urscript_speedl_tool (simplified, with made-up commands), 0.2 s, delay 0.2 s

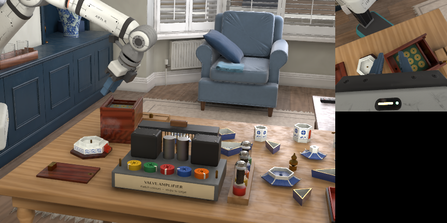R -181 392 1480, -51 80 31, 52 -1 86, 35. Base. Camera 568, 1 30 95, 100 -2 0

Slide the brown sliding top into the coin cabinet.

speedl(in_tool([-0.029, -0.180, -0.030, -0.41, 0.09, 0.55]), a=5)
rq_move(175)
set_base([0.000, 0.000, 0.00])
